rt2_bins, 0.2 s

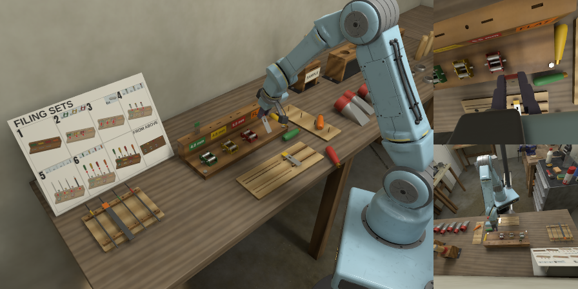R 522 -227 121, 31 -16 -94, -46 -89 0, 19. Camera 260 765 819, 31 -71 -63, -92 -39 -1

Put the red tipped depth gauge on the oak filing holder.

0 143 125 137 115 101 131 254
